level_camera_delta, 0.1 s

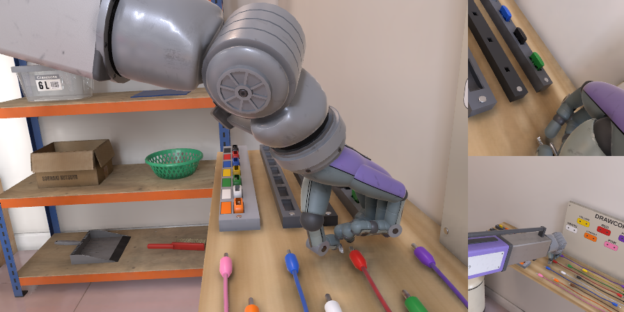R 105 209 347, -1 100 0, 88 0 48, 0, tips 18 35 104, 19 60 104, 6 36 87, -9 31 78, -18 32 70. Base. Camera 212, -1 28 96, 100 5 0

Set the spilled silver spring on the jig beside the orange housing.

R500505500t500500500i500501500m500500500r500500500l500501500 B500500500
